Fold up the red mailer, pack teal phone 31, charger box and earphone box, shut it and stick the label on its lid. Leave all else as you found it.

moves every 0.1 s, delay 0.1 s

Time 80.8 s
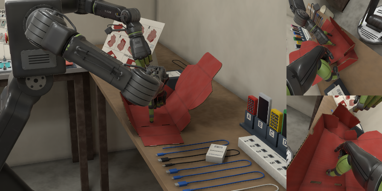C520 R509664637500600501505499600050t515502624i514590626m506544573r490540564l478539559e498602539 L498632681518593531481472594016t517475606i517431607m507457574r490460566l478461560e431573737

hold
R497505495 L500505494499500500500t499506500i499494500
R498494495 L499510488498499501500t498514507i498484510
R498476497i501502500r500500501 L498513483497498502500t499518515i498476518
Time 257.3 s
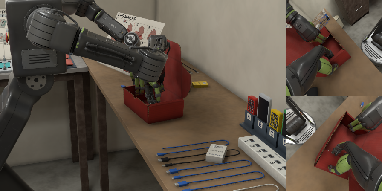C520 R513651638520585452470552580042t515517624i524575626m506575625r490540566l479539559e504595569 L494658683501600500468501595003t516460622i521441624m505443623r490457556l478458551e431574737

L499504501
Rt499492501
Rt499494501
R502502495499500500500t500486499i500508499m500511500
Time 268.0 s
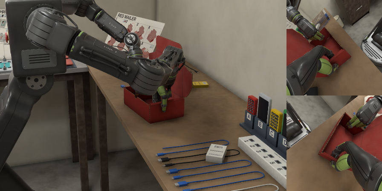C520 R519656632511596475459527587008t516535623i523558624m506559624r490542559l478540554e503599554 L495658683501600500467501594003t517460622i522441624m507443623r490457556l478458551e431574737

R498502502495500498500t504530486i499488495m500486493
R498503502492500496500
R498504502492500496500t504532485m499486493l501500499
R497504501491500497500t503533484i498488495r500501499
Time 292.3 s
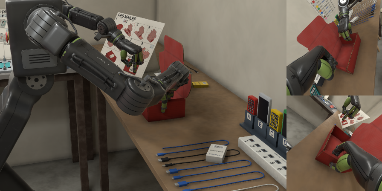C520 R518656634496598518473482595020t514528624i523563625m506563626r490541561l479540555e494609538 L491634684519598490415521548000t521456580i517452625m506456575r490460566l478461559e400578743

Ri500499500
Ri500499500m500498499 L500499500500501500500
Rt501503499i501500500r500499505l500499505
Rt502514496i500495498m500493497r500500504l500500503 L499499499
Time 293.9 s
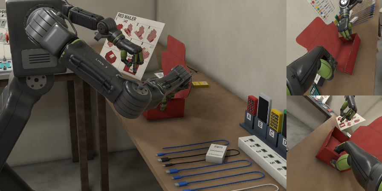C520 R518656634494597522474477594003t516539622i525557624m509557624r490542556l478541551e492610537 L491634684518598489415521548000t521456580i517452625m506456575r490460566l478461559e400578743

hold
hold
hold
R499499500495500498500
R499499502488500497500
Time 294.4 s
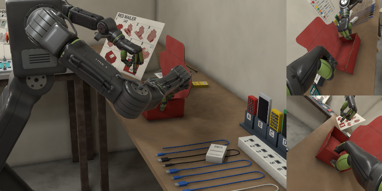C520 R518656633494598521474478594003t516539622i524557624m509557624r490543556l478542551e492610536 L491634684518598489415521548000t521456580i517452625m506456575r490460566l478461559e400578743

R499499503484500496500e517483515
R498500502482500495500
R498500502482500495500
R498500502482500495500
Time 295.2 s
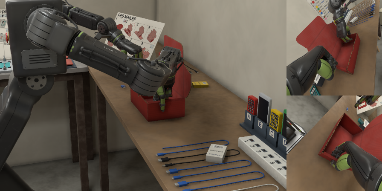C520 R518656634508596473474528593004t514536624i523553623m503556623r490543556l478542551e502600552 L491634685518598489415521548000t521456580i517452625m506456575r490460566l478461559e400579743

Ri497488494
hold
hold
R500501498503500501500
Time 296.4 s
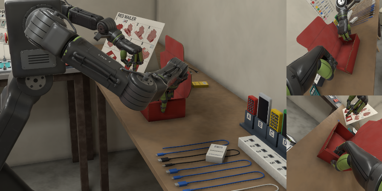C520 R518657633499600508472493596002t513538622i521555623m502555624r490543556l478542551e497606541 L491634684518598490415521548000t521456580i517452625m506456575r490460566l478461559e401579743

R500514499504501502500
hold
hold
Rt507535481i500485494
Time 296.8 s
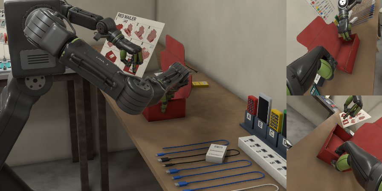C520 R518657633498599514472486595002t513538622i520555623m502555624r489544556l478542551e495608539 L491634684519598490415521548000t521456580i517452625m506456575r490460566l478461559e401579743

hold
R500514501499501501500t507534482i500486494m503485491
R499514501495501500500t506533483i500487494m503486492
R499514501491501499500t506532484
R499514502489500499500t506531484
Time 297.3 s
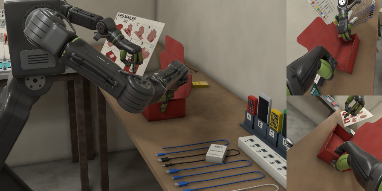C520 R519657633499600509472491596003t514538622i521555623m505556624r489543556l478542551e495608540 L491634684519598490415521548000t521456580i517452625m506456575r490460566l478461559e401579743

R498514502489500499500t505530485i499488495m497487493
R497514501489500498500t504529486i499489495
R497514501490500498500t504530485i499488495
R498514500493500499500t505534482i498487494m501485492
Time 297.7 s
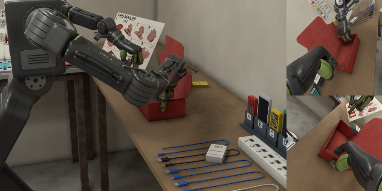C520 R519657634503600495472506596003t515537623i523555623m504555623r490543556l478542551e499604544 L491634684519598490415521548000t521456580i517452625m506456575r490460566l478461559e401579743

Rt506537480i497486494m501485492
Rt506538479
hold
Rt505537480
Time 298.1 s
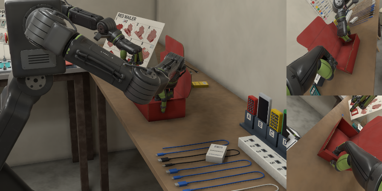C520 R519658634504600491473510596003t516537623i522554623m509555623r490543556l478542551e500604546 L491634684518598490415521548000t521456580i517452625m506456575r490460566l478461559e401579743

Rt505536481i499487494m496486492
Rt504534482i499488495m496487493 L501500496500499498500
Rt504534483i498489495 L505503486497498492500
Rt504533483 L507506477493498487500
Rt504533484 L507507472491498485500
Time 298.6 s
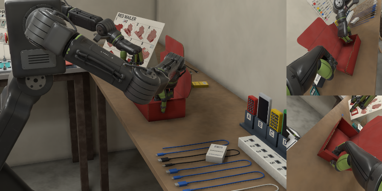C520 R519658634504600491473510596003t516536623i524554623m508555623r490543556l478542551e499604546 L492634683521597489415524547000t521456580i517452625m506456575r490460566l478461559e401580742

Rt504533483 L507507471491498484500
R498512498t504534482 L507507472492498484500
L508507473492497484500
L509508473492497484500
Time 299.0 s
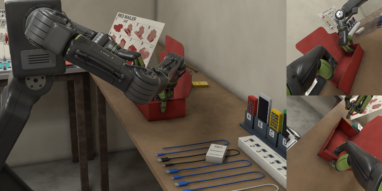C520 R519658634504600491473510596003t516536623i522554623m508555623r490543556l478542551e499604546 L496637670545587478423550540000t521456580i517452625m506456575r490460566l478461559e399595738

L508509473493495486500
L507507475497490491500
Rt505535482i498488495m497486493 L506504475499485496500
L506503475500483499500
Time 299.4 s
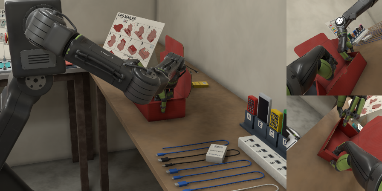C520 R519658634504600491473510596003t515536623i522554623m508555623r490543556l478542551e499604546 L500640658562574475432567528000t521456580i517452625m506456575r490460566l478461559e393620722

L506503476500482500500e497539444
L506503476500482501500
Rt504534483i499488495m496487493 L506503476500482501500
L506503476501482501500
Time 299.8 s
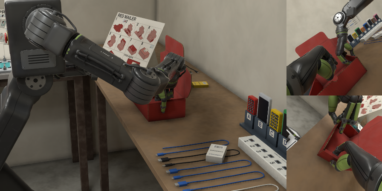C520 R519658634504600491473510596003t516537623i521554623m509555623r490543556l478542551e499604547 L502641650567573489428568512000t521456580i517452625m506456575r490460566l478461559e391637698

L507504474501484501500e506515441
Rt506536481i499487494m500485492 L511505468500491500500e515508459
Rt506537480i498486494 L513506469500497499500e517505471
L509504482e510502484
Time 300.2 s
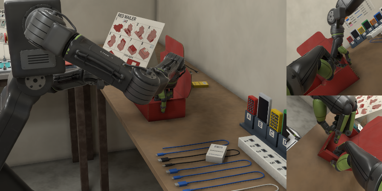C520 R519658634504600491472510596003t514537623i522554623m504555623r490543556l478542551e499604547 L505643639567574505426567494000t521456580i517452625m506456575r490460566l478461559e394644674

Rt505536481i498487494 L503501495
hold
hold
Rt505535482i497488495m498486493
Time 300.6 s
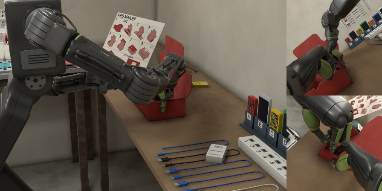C520 R519658634504600491473510596003t515537623i523554623m507555623r490543556l478542551e499604547 L508645632567574506426567494000t521456580i517452625m506456575r490460566l478461559e396644670

hold
L501500502
Rt506537480i498486494m505485491 L502501503
hold
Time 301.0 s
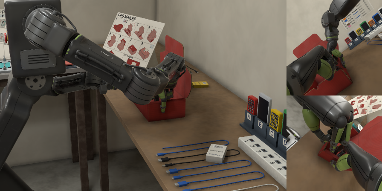C520 R519658634504600491472510596003t514537623i522554623m500555624r490543556l478542551e499604547 L508645632567574506426567494000t521456580i517452625m506456575r490460566l478461559e396644670

hold
hold
L501502499
L502505498
L501508498
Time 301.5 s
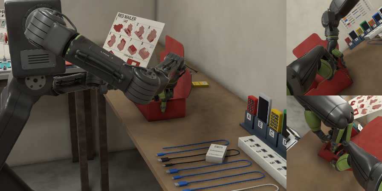C520 R519658634504600491472509596003t515537623i522554623m501555623r490543556l478542551e499604547 L508645633567574506426567494000t521456580i517452625m506456575r490460566l478461559e396644670

L501509500
L501509501
L501510501i500501500
L501510502i500503499
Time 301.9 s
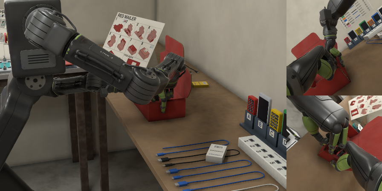C520 R519658634504600491472510596003t515537623i522554623m501555623r490543556l478542551e499604547 L508648632568573506427568494000t521456580i517450625m506456575r490460566l478461559e395644669

hold
hold
R498511499495501500500 L502510504i501506498
R498510500492501499500 L502512504
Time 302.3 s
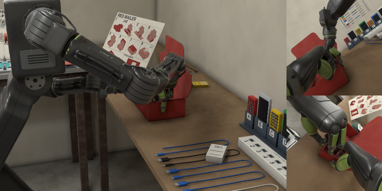C520 R519658634504600491472509596003t515537623i522554623m501555623r490543556l478542551e499604547 L508648631568573505427568494000t521456580i516448626m506456575r490460566l478461559e395644669

R498509500490501499500 L501513504i501507498
R498508500490501498500e505494511 Li501506498
R498508500490501498500 L502512504
R498507499490501498500 Li501508497
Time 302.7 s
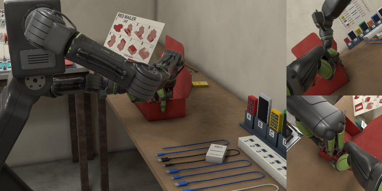C520 R518658634507598480474521594004t514536623i522554623m501556624r490543556l478542551e501601551 L508648631569572505428569494000t521456580i516447626m506456575r490460566l478461559e394645669

R498506499490501499500
R498506499490500499500 Li502510497
R499506499493500499500 Li502511497
R499505498t506539478i498487494
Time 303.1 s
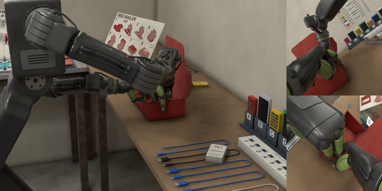C520 R518658634510595469475532591005t514535623i522554623m501557623r490543556l478542551e503599556 L508648631569572505428569494000t521456580i516447626m506456575r490460566l478461559e394645669

R499505498497501500500 Li502512496
Li502513496
Li502514495
Li502514495
R499505498498501500500t506537481i498489495m504484493 Li502515494
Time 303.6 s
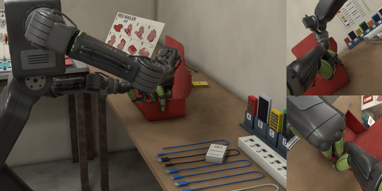C520 R518658634510594468475533591005t515535623i522554623m501557623r490543556l478542551e503599557 L508648631569572505428569494000t521456580i518449626m506456575r490460566l478461559e395645669

R499502497502501502500t504531486i499492497m505488495
R500499496507501503500t504525489i500495498m505490496 Li499515494
R499499496511501504500t502520492i500497499m505493497
R500499495513501504500t499512496i499496499m501495498
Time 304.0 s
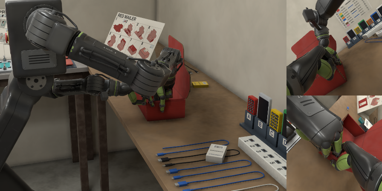C520 R518657634507596475474526593004t517537623i523557624m505557624r490543556l478542551e502600553 L509651631567574505427568494000t521456580i521456623m506456575r490460566l478461559e395645669

R500498495515500504500t498507498i499498500m500497499 Li499508496
R499498496514500504500t498503499i500498500m500498499
R500499497509500502500t498501500i500499500m500499500 Li500506497
Rt498500500i500499500m500501501r500500501l501499501
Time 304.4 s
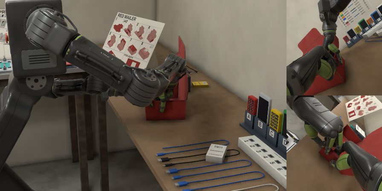C520 R518657633501600497474503597006t517538623i523560625m506557624r490543556l478542551e499604544 L509651632567574506426567494000t521456580i519460621m506456575r490460566l478461559e395645669

Rt498500500r500499503l501499502 Li499503499
R499500501500500500500t499503499i500495498m500498499r500499503l501499503 Li498501500
Rt500516494i498487495m500491495r500499503 Li499501499
Rt503529485i497480491m499484491r500500501 Li499501499
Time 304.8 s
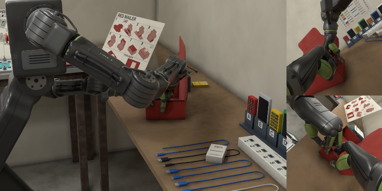C520 R518657633501600499474501597007t516537623i524561625m506558625r490542558l479541553e498605543 L509651632567574506426567494000t521457580i518459622m506456575r490460566l478461559e394645669

Rt504536480i496478490m499483490r500501499l500500499 Li498500500
Rm499484491r500501497l500501498 Li497497501
Rt503535480i495478490 Li497497501
Rm500485492l500501498 Li497498500
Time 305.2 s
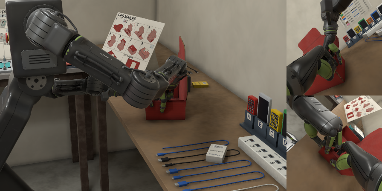C520 R519657633501600499474501597003t518539623i526559625m506555623r490543558l478541552e498605543 L509652632567574506426567494000t521456580i518458623m506456575r490460566l478461559e394645669

Li497498500
R499499499499500500500i500478490r500501499 L500500501i496497501
R499500501495500498500i501477489 Li498498501
R499501502491500497500 Li499498501
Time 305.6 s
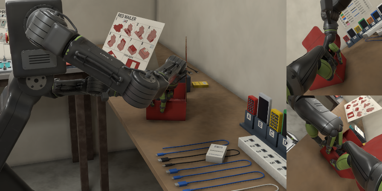C520 R519657633501600498474503597002t517539623i520559625m503553623r490543556l478542551e498605543 L509652632567574506426567494000t521456580i518455624m506456575r490460566l478461559e394645669

R498502502489500497500t500535479m502488493 Li499497501
R497503502488500497500
R497503501488499497500t497537478i494479490m502491495 Li499496501
R497504501488499497500 Li499495502
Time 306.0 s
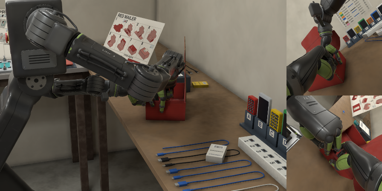C520 R519657634505599484475516596002t520537623i525557624m502550622r490543556l478542551e501602548 L509652632567574506426567494000t521456580i518455624m506456575r490460566l478461559e394645669

R497505500487499497500 Li499496501
R497506500488499497500 Li499495502
R498506499491499498500t496539477i495480491
Rm503492496
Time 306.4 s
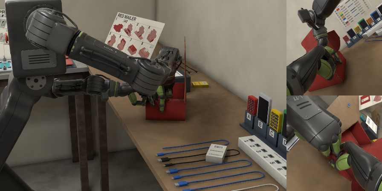C520 R519657634509595469477532592004t520535624i525558624m503550622r490543556l478542551e503599555 L509652632567574506426567494000t521456580i517453624m506456575r490460566l478461559e394645669

Rt496540477i496478489
Rt497538478m502488494
Rt496538479m498487494
Rt495538478m497488494
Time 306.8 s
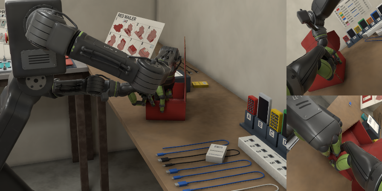C520 R519658634509594468477533591005t519537623i521557624m508556624r490543556l478542551e503599556 L509652632567574506426567494000t521456580i517452625m506456575r490460566l478461559e394645669

L499498501
L499491501i499498500
Rm500487493 L499483500
L500479499i499499500
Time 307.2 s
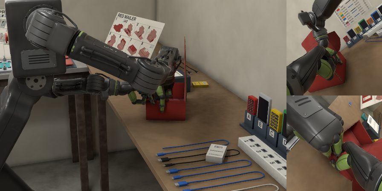C520 R518658634509594468477533591004t517537623i521558624m505555624r490543556l478542551e503599556 L509651632567574506426567494000t521456580i517451625m506456575r490460566l478461559e395645669

L499481500500501501500i500501500
Rt495538478m499488494 L494492506501507502500i500503499
L490502513502513503500e500493547
L489503519502517503500i500501500e503488561
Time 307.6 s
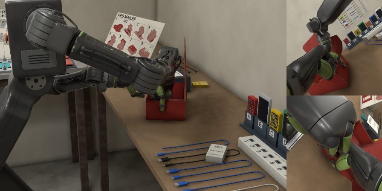C520 R518658634509594468477533591005t517537623i521558624m506555624r490543556l478542551e503599556 L507645633566575503425566499000t521456580i517452624m506456575r490460566l478461559e396644672

Rt494536480i499480491m500489495 L490497520502518503500e507482565
R499503499t492533483i500482492m500491496 L491491520502518503500
R499502499498499500500t497523490i499487495m500494498 L493487519502518504500
R498502498499499500500t496509497i498495498m499498499 L496484519502517504500
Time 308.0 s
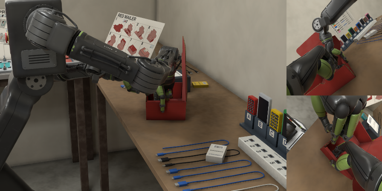C520 R519658634509594468477533592005t516536623i525557624m506556625r490543556l478542551e503599556 L503643641561578489424562522000t521456580i517452625m506456575r490460566l478461559e399637699

R498501498t501500500i498501500m499500500 L497482517502516504500
R499501498t501500500i499501500 L498488510501510503500e507478525
L499495503500504501500e493504496
Le487518480
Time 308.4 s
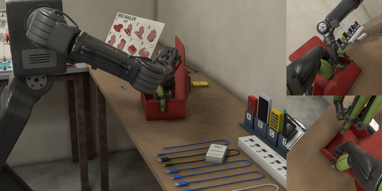C520 R519658634509594468477534591008t517534624i522559624m505556625r490543556l478542551e503599556 L502638647554582480427558537000t521456580i517452624m506456575r490460566l478461559e405623718

Ri499500500 Le487520476
Rt500502499 Le487519473
Rt500499499i499503500m500502499 L500498501501501500500e492513480
R499498499501500500500i499503500 L502491507502508502500e508491513
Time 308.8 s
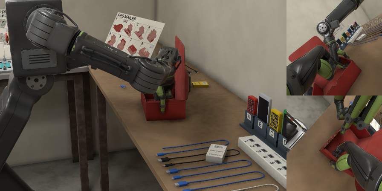C520 R519658634509594467476534591009t517534624i521559624m505556625r490543556l478542551e503599556 L502638647554582479427558537000t521456580i517452624m506456575r490460566l478461559e399631709

R500498499501502500500t500499499m500502499 L504484513502515503500e524466544
R501498500501508500500e501498496 L507482516502517503500e531451553
R500499501501513500500t498500501i503504501m501501501r500497510l501497509 L510485516502517504500e531447545
R499498500502515500500t499509499i503499500m501497500r500497508l501497507 L513488515503517504500e531450534
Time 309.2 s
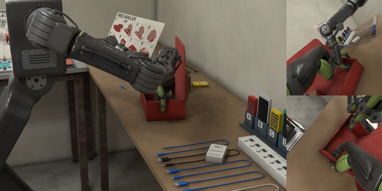C520 R519658634508594468481533592014t517531623i520562624m505559624r490543556l478542551e503599555 L504633651547584473433554551000t521456580i517452624m506456575r490460566l478461559e406621721

R499499498501516500500t501520494i502493498m500492497r500499504l501499504 L517492515503517504500e531459522
R499500498501516501500t503527489i499488496m499488494r500500497l501501498 L521498514502517504500e531475508
R499501499502515501500t503519493i499493498m499489495 L523501513502518504500
R500505499502510500500t502514495r500500497l500500498 L524508512502518504500
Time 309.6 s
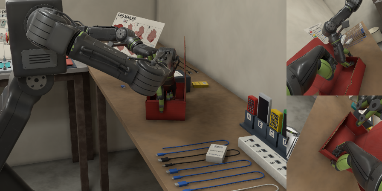C520 R518658634499595469505531595005t516538622i522559623m506559624r490541562l479540556e502600553 L512630658533588465447547570000t521456580i517452624m506456575r490460566l478461559e419604731

R499508498502505500500t501511496i500496499m500490496r500501497l500500498 L526513513502518504500
R499508497501502500500t501509497i500499500m500494498l500500498 L525516516502517503500
R499507497t501507498i501503501m500497499r500501497l500501498 L522517519502515503500
Rt501505499i501504501m500499500l500501498 L516514522502513503500
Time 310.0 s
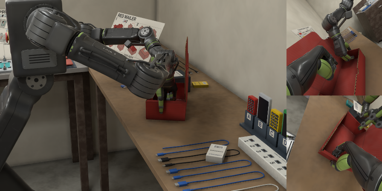C520 R519659634497596472512528595006t516536623i522557623m506556623r490542558l479540553e501601551 L522636665518590461464543583000t521456580i517452624m506456575r490460566l478461559e434606724

Rt501503499i501504501m500501501r500501499 L509509521502510502500
Rt500501500i500503501r500500501 L503504512502505501500
Ri500502501m500501501r500499503l501500502 L500501503
hold
